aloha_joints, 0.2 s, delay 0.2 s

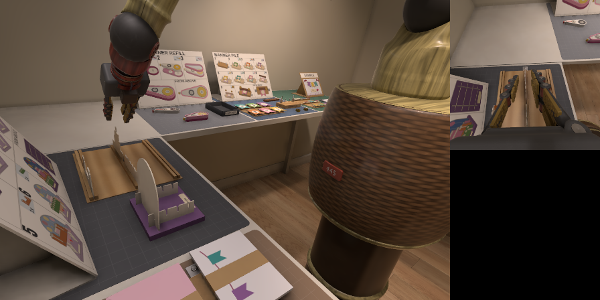R joints 12 43 21 87 -82 40 -43, 682 -314 143, 16 -69 -71, -97 -22 0, 30. Torso joints 326. Camera 669 389 356, -37 -83 -42, -93 37 8
[0.201, 0.748, 0.358, 1.512, -1.426, 0.704, -0.759, 0.23, 0.326]

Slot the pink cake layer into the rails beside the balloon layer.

[0.234, 0.840, 0.387, 1.429, -1.509, 0.683, -0.696, 0.23, 0.326]
